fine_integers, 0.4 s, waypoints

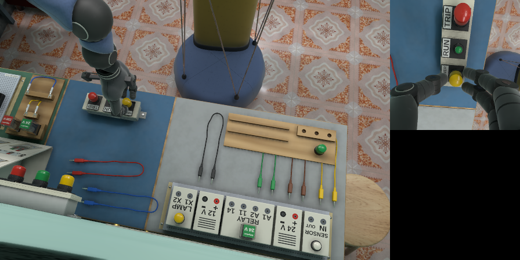R 617 -294 84, 0 0 -100, -100 7 0, 26, tips 0 -25 177, 15 24 178, -15 24 178. Base. Camera 1008 -26 949, -34 -5 -94, -9 100 -2
61736,-29430,8381,21345,-22991,-9,2640,0,-2493,17714,1517,2381,17782,-1517,2414,17813,0,0,0

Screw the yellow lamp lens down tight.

61656,-29256,8353,28560,-12986,-7,2655,0,-2504,17712,1517,2391,17776,-1517,2424,17807,2,6,5
